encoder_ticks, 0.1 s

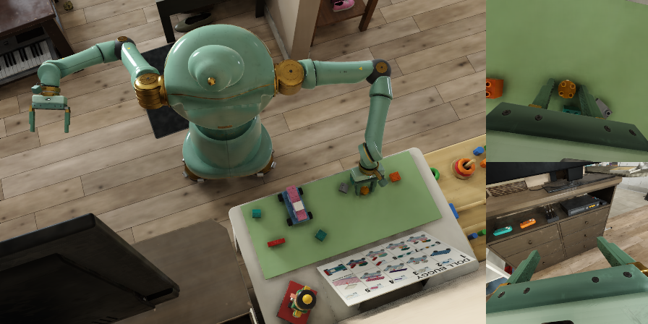R joints -47 17 93 107 -74 73 -86, 182 -641 155, 93 -12 -36, -9 -99 10, 110. L joints 101 93 -93 113 -126 70 12, 503 499 28, 38 6 -92, 13 -99 -1, 48. Torso joints 143. Base. Camera 937 5 1635, -35 3 -94, 11 99 -1
1509,2239,3101,3264,1210,2884,1072,110,3200,3111,985,3331,617,2848,2186,48,143,0,0,2048

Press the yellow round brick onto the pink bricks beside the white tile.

1509,2239,3101,3264,1210,2884,1072,110,3199,3111,985,3333,616,2848,2187,9,143,0,0,2048
